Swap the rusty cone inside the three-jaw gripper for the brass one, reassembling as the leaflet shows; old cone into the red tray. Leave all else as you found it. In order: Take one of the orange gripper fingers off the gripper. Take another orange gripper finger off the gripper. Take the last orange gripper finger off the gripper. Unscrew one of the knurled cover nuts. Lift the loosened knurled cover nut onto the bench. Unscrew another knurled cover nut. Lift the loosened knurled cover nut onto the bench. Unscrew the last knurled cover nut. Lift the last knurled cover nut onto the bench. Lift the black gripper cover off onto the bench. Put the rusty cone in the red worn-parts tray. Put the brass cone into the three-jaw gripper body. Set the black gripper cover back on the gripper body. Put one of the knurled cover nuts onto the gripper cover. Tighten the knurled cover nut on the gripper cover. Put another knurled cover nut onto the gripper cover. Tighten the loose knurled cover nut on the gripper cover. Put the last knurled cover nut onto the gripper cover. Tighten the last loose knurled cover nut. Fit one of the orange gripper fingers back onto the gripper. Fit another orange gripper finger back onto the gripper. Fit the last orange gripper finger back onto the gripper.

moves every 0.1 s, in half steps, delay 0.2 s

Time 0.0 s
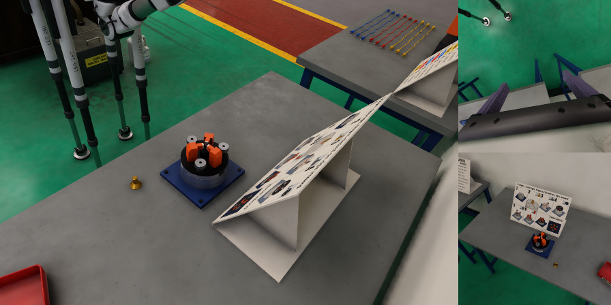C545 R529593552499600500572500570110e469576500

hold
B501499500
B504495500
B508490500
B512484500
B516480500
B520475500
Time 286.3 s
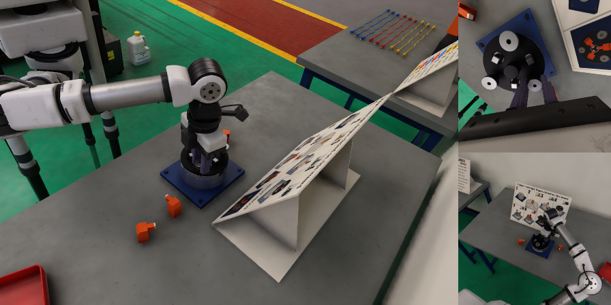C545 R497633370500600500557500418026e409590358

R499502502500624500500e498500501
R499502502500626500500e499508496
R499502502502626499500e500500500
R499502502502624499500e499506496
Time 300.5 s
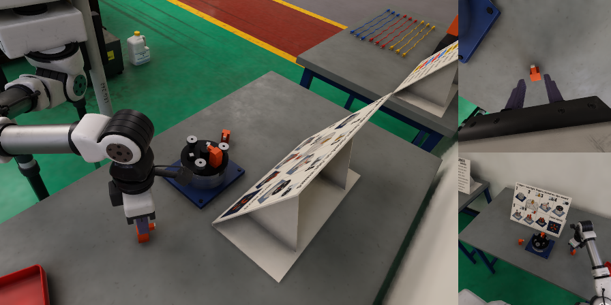C545 R470638334500600501531501405038e385602353

R500500500500500500500
R500500500
hold
hold
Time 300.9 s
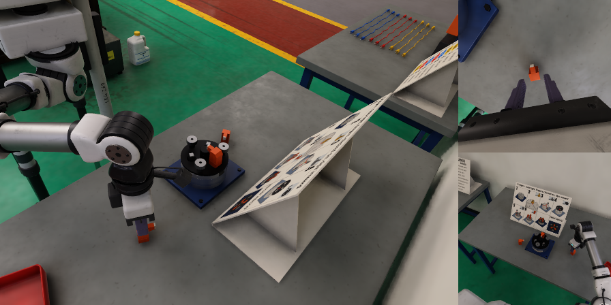C545 R470638333500600500531500405038e384600354

R500508500
R500518500
R500528500
R500534500500502500500
R500530500
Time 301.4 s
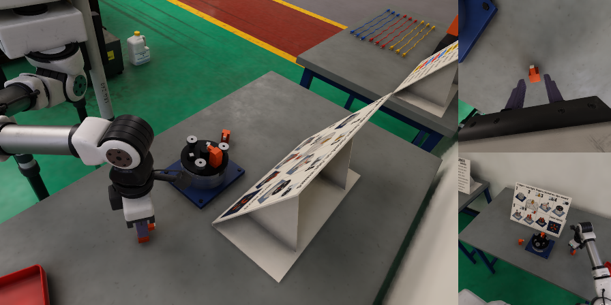C545 R470641333500600500531500405038e384601353

R500520500
R500510500
hold
hold
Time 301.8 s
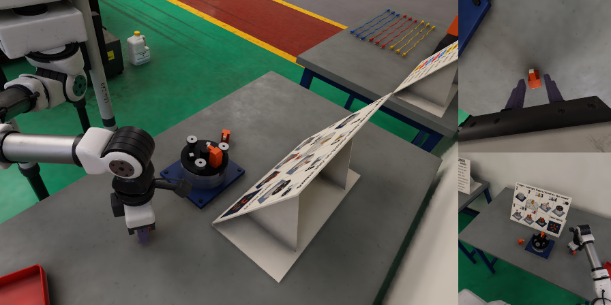C545 R470646333500600500530500405038e383603353

R500498500500500500472
hold
R500500500
hold
hold
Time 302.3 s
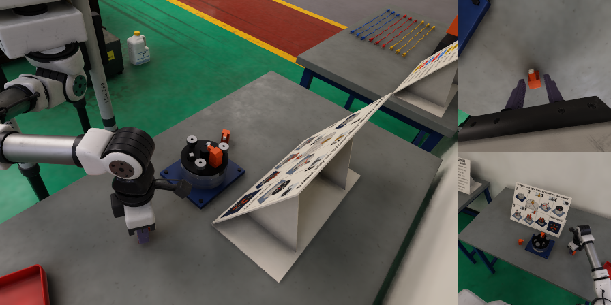C545 R470646333500600500530500405037e383603353

hold
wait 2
R500490500
R500480500
R500472500
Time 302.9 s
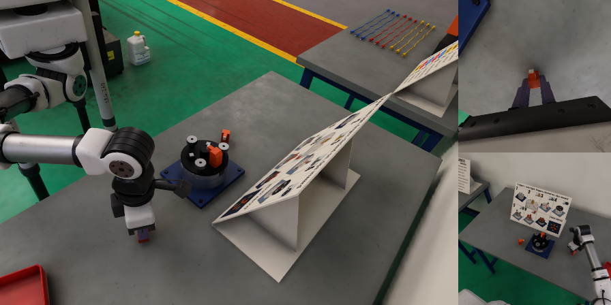C545 R470646333500600500530500405021e383603353

R500474500
R500482500
hold
hold
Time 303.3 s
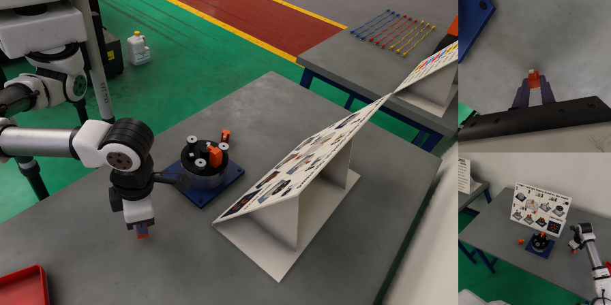C545 R470641333500600500530500405021e383601353

hold
R504492507
R509484518
R520472540
R528468561
